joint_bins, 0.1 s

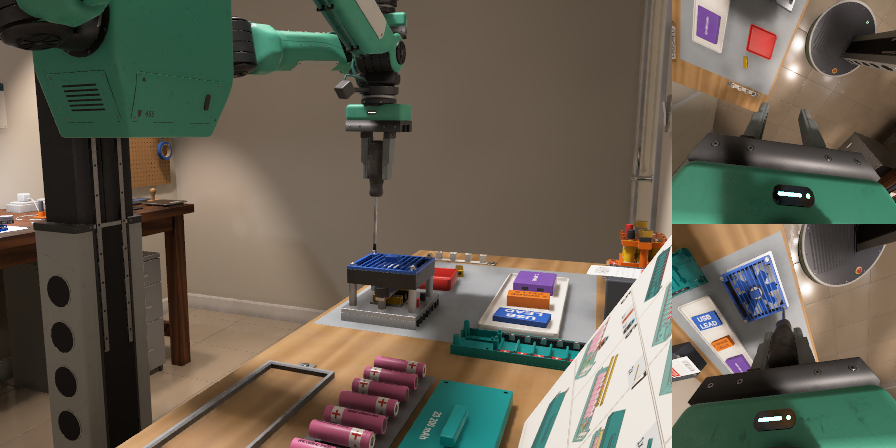R joints 105 -2 -115 94 -74 64 5, 486 122 242, -2 1 -100, -99 13 2, 29. L joints 99 73 -74 129 108 -107 -15, 404 337 441, 0 -1 -100, -96 -28 0, 45. Torso joints 789. Base. Camera 877 -852 309, -43 89 -15, 90 44 -1

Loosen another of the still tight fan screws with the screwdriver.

125 128 131 127 125 132 87 0 128 128 128 128 128 128 128 105 128 128 128 128
